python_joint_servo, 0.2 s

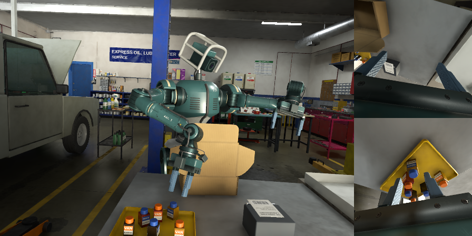R joints 88 40 -109 75 73 -73 102, 578 -330 896, 17 -30 -94, 87 49 0, 48. L joints 81 54 -64 99 95 -91 21, 493 227 1088, 14 -31 -94, 42 88 -23, 110. Torso joints 430. Base. Camera 1301 -643 1243, -92 38 -12, 37 93 5
right.servo_j([1.541, 0.695, -1.905, 1.315, 1.272, -1.280, 1.781])
right.gripper.move(0.048)
left.servo_j([1.421, 0.950, -1.120, 1.729, 1.666, -1.588, 0.363])
left.gripper.move(0.110)
torso.move(0.430)
base.move(0.000, 0.000, 0.000)

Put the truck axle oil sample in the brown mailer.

right.servo_j([1.535, 0.693, -1.904, 1.308, 1.270, -1.276, 1.782])
